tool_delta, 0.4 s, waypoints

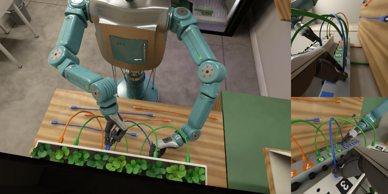R -117 681 135, -42 56 -71, 86 50 -11, 0, tips 17 39 125, 17 56 127, 7 45 63. L 62 844 87, -41 55 -73, 87 47 -13, 0, tips 20 -36 125, 17 -55 126, 6 -44 66. Base. Camera 975, 3 90 44, 100 -3 0

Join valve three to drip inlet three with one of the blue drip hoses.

R495497515501500501500t500521492i503479492m500500500 L502503501500498499501t495489497i501509497m500501503 B500500500
